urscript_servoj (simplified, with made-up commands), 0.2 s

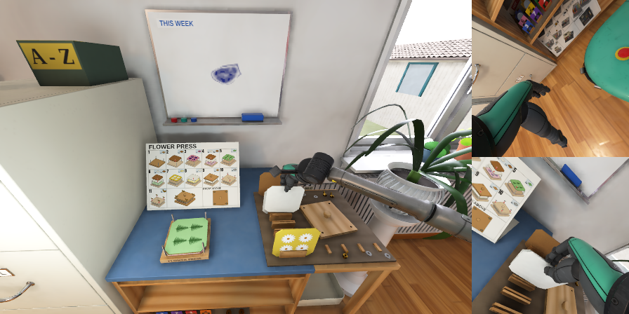R joints 66 54 -68 102 -141 62 -126, 593 -221 984, 16 -1 -99, 99 -2 16, 0, tips 15 42 124, 23 54 125, 6 54 126, -10 40 61, -21 39 55. L joints -15 39 -54 57 -44 -21 100, 50 374 457, -34 19 -92, -94 -2 34, 96, tips 15 12 123, 21 -106 124, 4 -106 125, -13 -107 122, -28 -104 102. Torso joints 311. Base. Head -3 26. Camera 119 -5 1392, 87 -5 -50, -6 -100 0
right: servoj([1.1581, 0.9459, -1.1924, 1.7813, -2.4696, 1.0771, -2.1967])
right: rq_move(255)
right: set_thumb([0.015, 0.042, 0.124])
right: set_index([0.023, 0.054, 0.125])
right: set_middle([0.006, 0.054, 0.126])
right: set_ring([-0.010, 0.040, 0.061])
right: set_little([-0.021, 0.039, 0.055])
left: servoj([-0.2663, 0.6813, -0.9393, 1.0014, -0.7595, -0.3651, 1.7398])
left: rq_move(0)
left: set_thumb([0.015, 0.012, 0.123])
left: set_index([0.021, -0.106, 0.124])
left: set_middle([0.004, -0.106, 0.125])
left: set_ring([-0.013, -0.107, 0.122])
left: set_little([-0.028, -0.104, 0.102])
set_torso([0.311])
set_base([0.000, 0.000, 0.0000])
set_head([-0.0586, 0.4585])

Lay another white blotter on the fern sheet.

right: servoj([1.2423, 0.9492, -1.1516, 1.8003, -2.3746, 1.1682, -2.2532])
right: set_thumb([0.016, 0.055, 0.119])
right: set_index([0.022, 0.049, 0.123])
right: set_middle([0.005, 0.047, 0.122])
right: set_ring([-0.010, 0.040, 0.058])
right: set_little([-0.020, 0.040, 0.054])
set_base([0.000, 0.000, 0.0002])
